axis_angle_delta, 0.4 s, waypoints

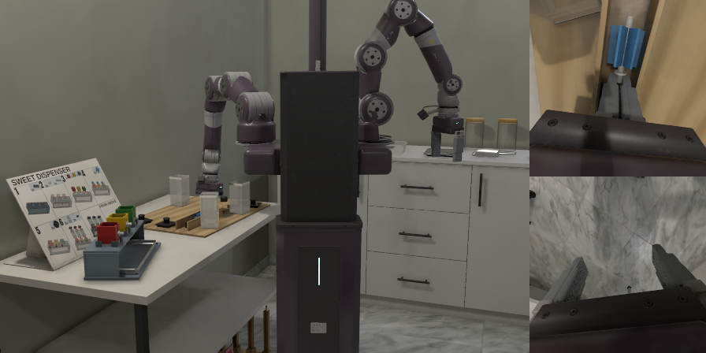R 55 -418 298, 0 0 -100, 92 40 0, 94. L 378 389 27, -15 7 -99, 42 91 0, 7. Base. Camera -1833 105 592, 98 3 -19, 3 -100 -1

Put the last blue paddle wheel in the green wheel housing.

right position: 0.0 0.0 0.0; rotation: -0.17 -0.98 -0.01 0.1
left position: -0.5 0.2 3.1; rotation: -0.11 -0.96 -0.24 0.1; gripper: 0.0
base: 0.0 0.0 0.0
